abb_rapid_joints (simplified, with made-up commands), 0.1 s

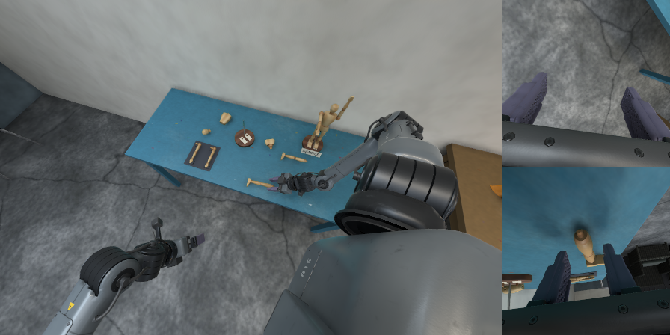R joints -19 66 -60 101 29 -9 50, 265 -350 39, 67 22 -71, -32 95 -1, 43. L joints 74 35 -95 113 -66 -15 -60, 388 67 236, 1 -26 -97, -67 -72 18, 94. Torso joints 461. Base. Camera 193 -50 912, 22 -34 -91, -83 -55 0
T_ROB_R: MoveAbsJ [-18.6,65.9,-59.6,101.1,29.5,-8.9,49.7], v10, fine, tool0;
T_ROB_R: g_MoveTo 42.6;
T_ROB_L: MoveAbsJ [73.9,35.0,-95.5,112.7,-66.1,-14.8,-59.6], v10, fine, tool0;
T_ROB_L: g_MoveTo 94.0;
Set_torso [460.8];
Set_base [0.0,0.0,0.0];

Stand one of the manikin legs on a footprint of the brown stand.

T_ROB_R: MoveAbsJ [-16.9,63.2,-59.4,97.8,27.6,-8.1,49.6], v150, fine, tool0;
Set_base [0.0,-0.1,0.0];
